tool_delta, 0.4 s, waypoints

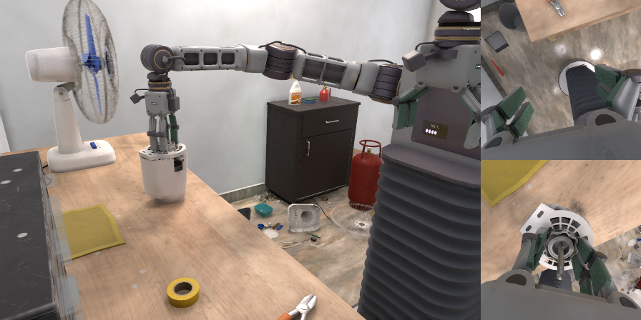R -220 302 937, 0 100 0, 27 0 96, 55. L 332 167 551, 0 100 0, -51 0 86, 112. Camera 490, 0 36 93, 100 0 0

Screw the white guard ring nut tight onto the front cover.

R500500504500500578493 L500500500500500500500
